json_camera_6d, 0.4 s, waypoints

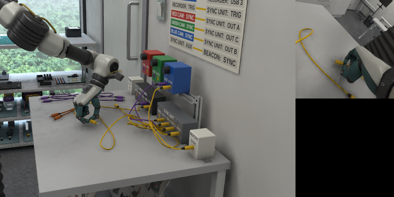R -213 89 1240, 3 97 24, -76 18 -62, 0, tips 17 35 106, 19 51 108, 6 45 63, -10 43 56, -22 42 51. Base. Camera 494, 3 -95 -31
{"arm": {"position": [-0.213, 0.089, 1.240], "rotation": [0.648, 0.162, -0.744, -0.761, 0.179, -0.624], "gripper": 0.000, "thumb": [0.017, 0.035, 0.106], "index": [0.019, 0.051, 0.108], "middle": [0.006, 0.045, 0.063], "ring": [-0.010, 0.043, 0.056], "little": [-0.022, 0.042, 0.051]}, "base": [0.000, 0.000, 0.000]}

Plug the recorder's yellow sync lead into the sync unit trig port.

{"arm": {"position": [-0.213, 0.089, 1.240], "rotation": [0.649, 0.162, -0.744, -0.761, 0.179, -0.624], "gripper": 0.000, "thumb": [0.018, 0.040, 0.104], "index": [0.020, 0.046, 0.105], "middle": [0.006, 0.045, 0.063], "ring": [-0.010, 0.044, 0.056], "little": [-0.021, 0.041, 0.052]}, "base": [0.000, 0.000, 0.000]}
